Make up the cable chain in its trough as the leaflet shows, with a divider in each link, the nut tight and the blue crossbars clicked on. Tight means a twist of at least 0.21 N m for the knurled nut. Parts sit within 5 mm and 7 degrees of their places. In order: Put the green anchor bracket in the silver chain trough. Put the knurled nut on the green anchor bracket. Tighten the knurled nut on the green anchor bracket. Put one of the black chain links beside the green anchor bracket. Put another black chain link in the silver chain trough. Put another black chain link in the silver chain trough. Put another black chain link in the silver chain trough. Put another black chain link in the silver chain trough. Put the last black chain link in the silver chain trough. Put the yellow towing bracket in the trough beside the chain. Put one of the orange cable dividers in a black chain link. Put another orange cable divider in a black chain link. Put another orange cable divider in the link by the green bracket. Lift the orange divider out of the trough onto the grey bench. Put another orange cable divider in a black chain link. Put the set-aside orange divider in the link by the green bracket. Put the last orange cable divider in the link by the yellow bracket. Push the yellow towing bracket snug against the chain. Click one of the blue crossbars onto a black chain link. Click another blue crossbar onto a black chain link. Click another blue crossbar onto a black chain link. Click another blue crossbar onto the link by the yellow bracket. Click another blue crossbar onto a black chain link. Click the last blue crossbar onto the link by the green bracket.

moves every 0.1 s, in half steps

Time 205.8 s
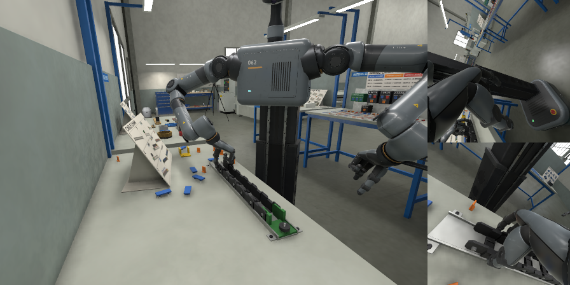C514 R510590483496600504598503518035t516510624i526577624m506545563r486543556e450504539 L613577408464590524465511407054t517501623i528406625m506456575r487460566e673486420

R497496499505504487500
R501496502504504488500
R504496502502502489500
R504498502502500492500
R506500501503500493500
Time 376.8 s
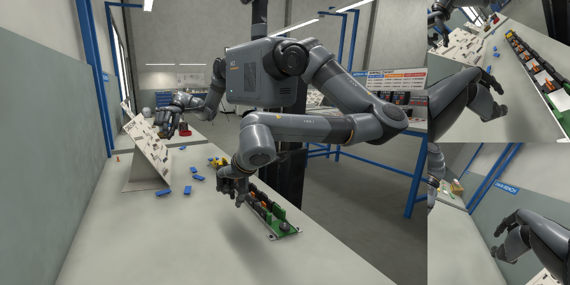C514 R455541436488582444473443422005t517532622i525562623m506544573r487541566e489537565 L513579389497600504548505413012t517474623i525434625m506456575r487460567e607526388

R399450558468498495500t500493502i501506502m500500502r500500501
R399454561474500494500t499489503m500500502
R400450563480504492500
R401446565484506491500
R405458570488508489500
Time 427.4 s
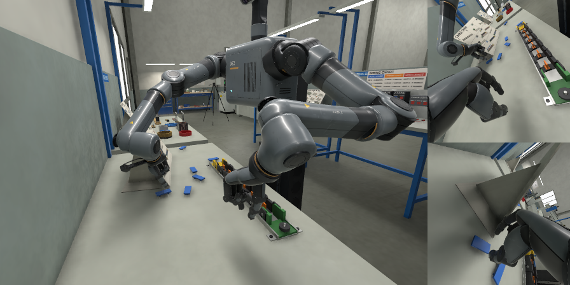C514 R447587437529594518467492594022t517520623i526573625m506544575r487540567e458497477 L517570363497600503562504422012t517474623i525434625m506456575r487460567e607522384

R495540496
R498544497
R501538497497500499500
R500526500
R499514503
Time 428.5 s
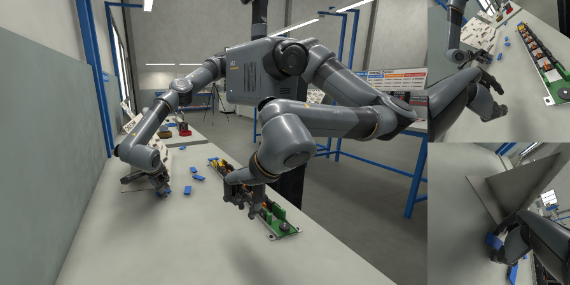C514 R447597436529594517468492594019t516522623i526570625m506544575r487540567e466506473 L517570363497600503562504422012t517474623i525434625m506456575r487460567e607522384

R501502502t501504500i500495500
Ri500495500
Rt501504500i500495500
Rt501504500i500495500
Rt501504500i500495500
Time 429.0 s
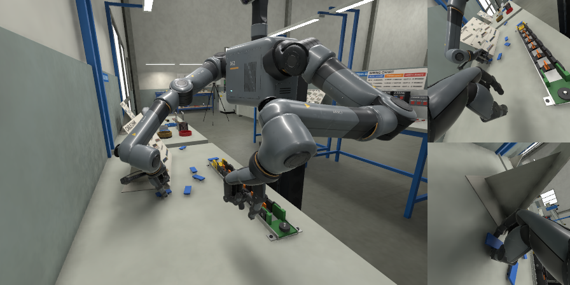C514 R447597436529594517468492594013t516524623i525563625m506544575r487540567e466506473 L517570363497600503562504422012t517474623i525434625m506456575r487460567e607522384

R501498502t501502500i500497499
R503482501t501509498i499491496m500500498r500500498
R506460498t502516496i499485494m500500497r500500497
R531442496499502503500t501510498i499491497m500500497r500500497
R563434493498504504500t502508498i499493498m500500497r500500497
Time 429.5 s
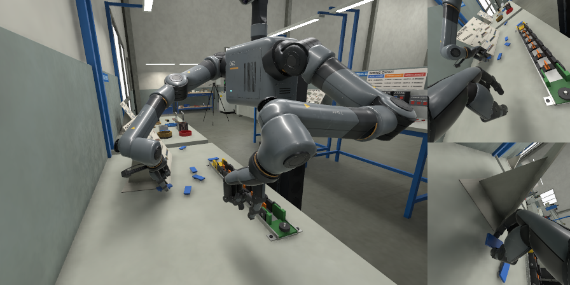C514 R450589436528594517469492595010t515526623i525561624m506544572r487540564e460499475 L517570363497600503562504422012t517474623i525434625m506456575r487460567e607522384

R595448491495508503500m500500497r500500497
R620468491494510502500t503510498i499490497m500500497r500500497
R632482495490512500500t503511497i499488496m500500497r500500497
R633490497487514499500t503513497i499487495m500500497
R633494504486514497500t503515496i499485494m500500497r500501497
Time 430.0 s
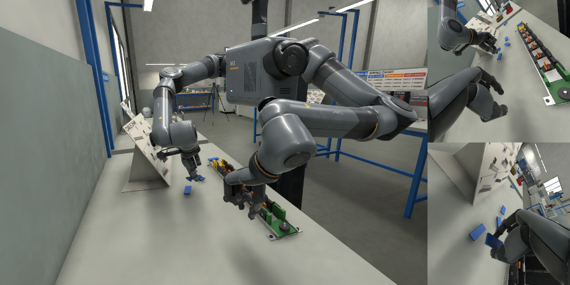C514 R482581433527596507478499598010t516526623i525561625m506544567r487540559e456495478 L517570363497600503562504422012t517474623i525434625m506456575r487460567e607522384

R634496508483512497500t503517496i499484494m500500497
R633496511483512497500
R632498512483510497500m500501498r500501499
R619506511486508500500
R600516512488506501500
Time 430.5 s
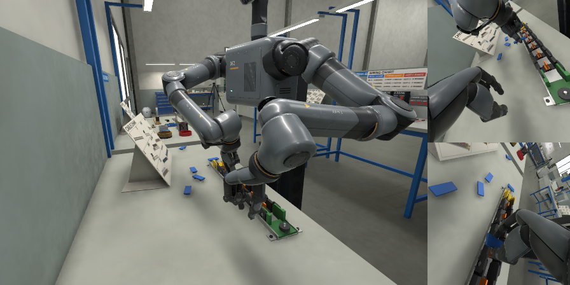C514 R517581435527596490488514598010t515527623i525561624m506545564r487542557e460499475 L517570363497600503562504422012t517474623i525434625m506456575r487460567e607522384

R558524507494504499500
R518526502
R503516501t504514497i499486495r500501500
R498506501t503508498i499492497
Rt503506499i499493498
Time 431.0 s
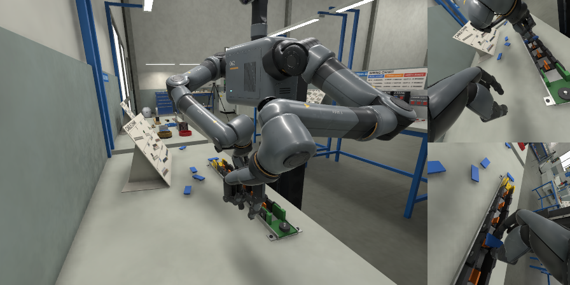C514 R525585436527595487489516598010t515526623i525561624m506545564r486543557e464502473 L517570363497600503562504422012t517474623i525434625m506456575r487460567e607522384

hold
hold
R500496500501502502500
R499494498503506501500
R501500497503504501500
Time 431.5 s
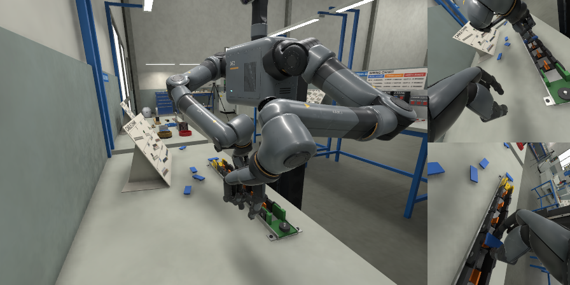C514 R525585436526596488491515598011t516525623i525561625m506545564r486543557e464502473 L517570363497600503562504422012t517474623i525434625m506456575r487460567e607522384

R500506500
R500508500
R500508500
R500506500
R500504500
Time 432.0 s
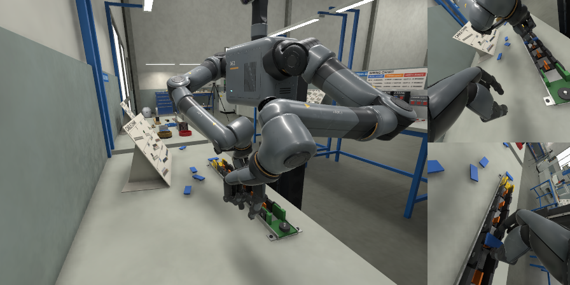C514 R525587436526596488492514599011t516525623i525561625m506545564r486543557e465503473 L517570363497600503562504422012t517474623i525434625m506456575r487460567e607522384

hold
R500502500
R500504500
R501504502
R501504502
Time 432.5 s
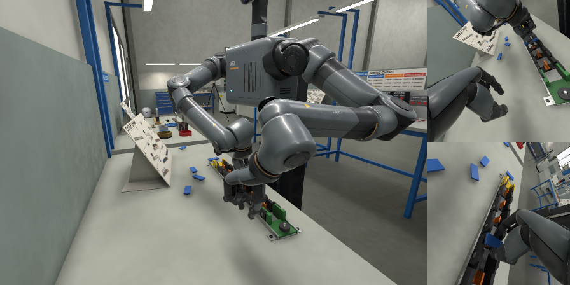C514 R525588436526596488492514599011t516525623i525561625m506545564r486543557e465503473 L517570363497600503562504422012t517474623i525434625m506456575r487460567e607522384

hold
R500504500
R500500500
Rt501508498i500494498
hold
hold
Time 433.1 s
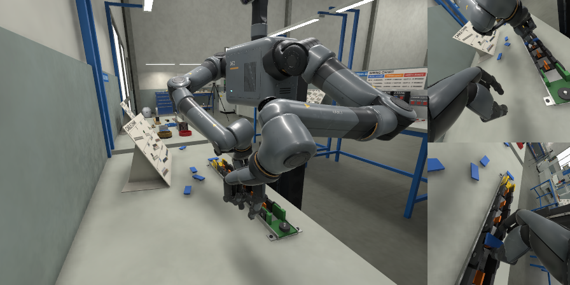C514 R525588436526596488492514599011t516526623i525562625m506545564r486543557e465504473 L517570363497600503562504422012t517474623i525434625m506456575r487460567e607522384

hold
hold
hold
R501498502
R502496503502500499500
R505498504
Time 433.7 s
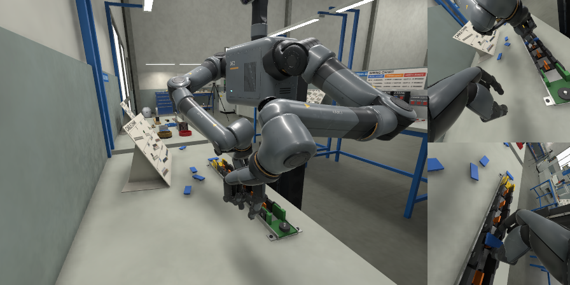C514 R525588436526596489492514599011t516526623i525562625m506545564r486543557e465504473 L517570363497600503562504422012t517474623i525434625m506456575r487460567e607522384

R507500503501500497500
R503502501503500491500
R497502499504498485500
R494504502506498484500
R494504502505498487500
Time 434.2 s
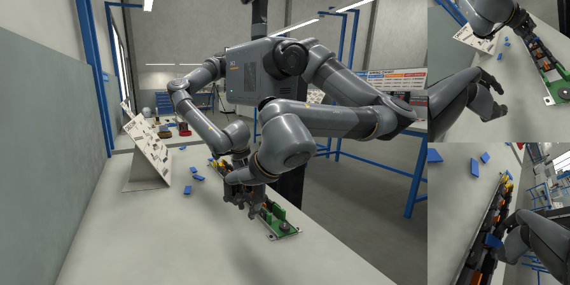C514 R526588437535593492492511599011t516526623i525562625m506545564r486543557e464506475 L517570363497600503562504422012t517474623i525434625m506456575r487460567e607522384

R494502502502500492500
R495502503504500499500
R497502502516500506500
R499502498526500509500e540520477
R499502496528500510500t502511498i500493498
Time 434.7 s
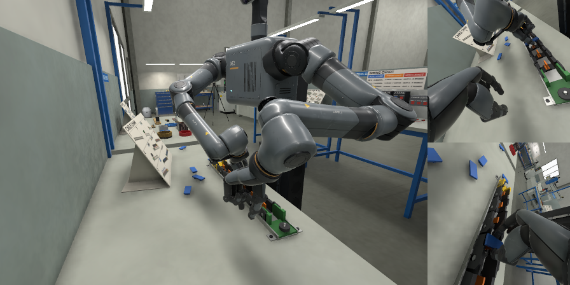C514 R525589437536593503492500600012t515525623i525561624m506545564r486543557e468509473 L517570363497600503562504422012t517474623i525434625m506456575r487460567e607522384

R501504497523500509500t502513497i499491497e545520477
R502504496513500505500i499490497
R502504496504500502500
R502506499t503508499i500493498
R500506500t503506499e503512505
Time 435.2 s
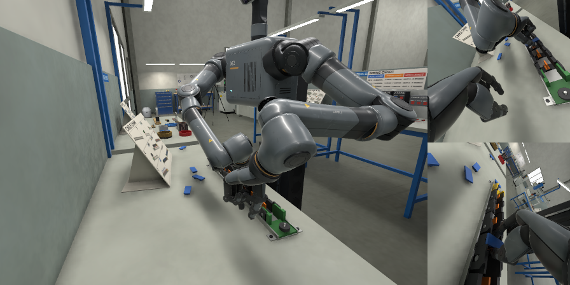C514 R525590436532594514492488599010t515526623i525561625m506545564r486543557e475511470 L517570363497600503562504422012t517474623i525434625m506456575r487460567e607522384

R500508500t503508499e504518509
R500508500t502510498i499490497e504514507
Rt503512497i499488496
Rt503514497i499487495
Rt504515496i499485494
R500506500t504516496i499484494
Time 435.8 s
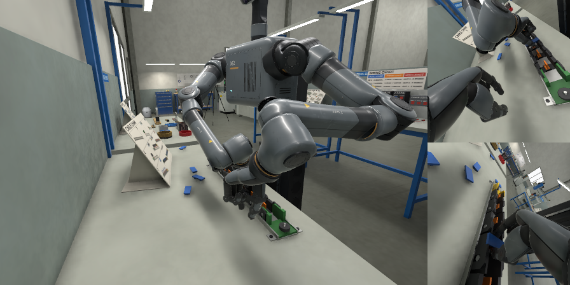C514 R525590436532594514492488599010t514527623i525561624m506545564r486543557e476514471 L517570363497600503562504422012t517474623i525434625m506456575r487460567e607522384

R500500500
hold
hold
hold
R500500500
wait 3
Rt504514497i499486495
R500502500t502506499i500494498
R500506500t500499500i500501500
Rt500499500i500501500
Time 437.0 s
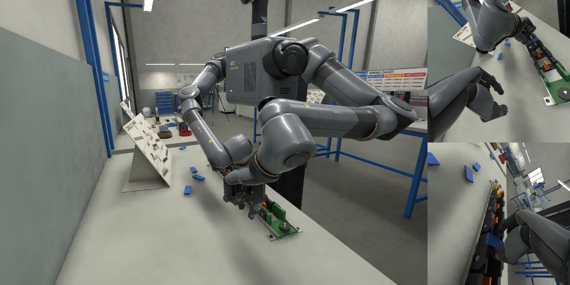C514 R525590436532594514492488599011t515526623i525562625m506545564r486543557e476514471 L517570363497600503562504422012t517474623i525434625m506456575r487460567e607522384

Rt500498500i500501500
Rt500498500i500502500
Rt500496500i500505500m500500501
R500500500t501494500i501509500m500499505r500498504
Rt502496500m500498507r500497507
